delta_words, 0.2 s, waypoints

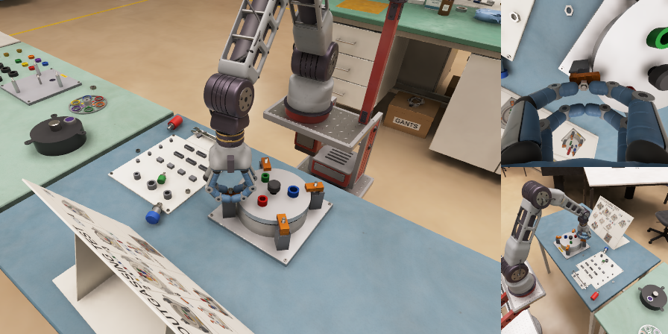R -32 574 572, 1 99 -13, 100 0 7, 13, tips 18 -15 130, 18 14 131, -18 7 131, -18 -7 131. Base. Camera 665, 2 64 77, 100 -2 0

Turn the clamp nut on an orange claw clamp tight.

R right 6 down 2 away 2 ccw 23 close 13t500507497i500490495m500493494r500507494 B500500500
